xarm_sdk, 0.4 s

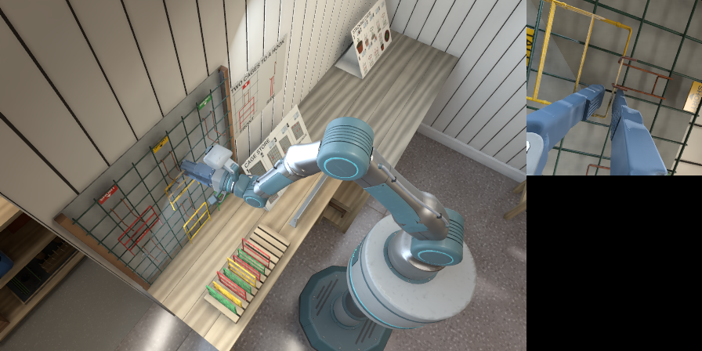R 762 198 546, 97 22 0, 0 0 100, 17. Base. Camera 254 536 1467, 27 -42 -87, -82 -57 2
arm.set_servo_cartesian([761.7, 198.4, 545.5, 90.1, -0.1, 102.9])
arm.set_gripper_position(161)
base.move(0.0, 0.0, 0.0)

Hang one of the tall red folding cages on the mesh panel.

arm.set_servo_cartesian([708.9, 197.5, 559.7, 90.2, -0.1, 103.4])
arm.set_gripper_position(166)
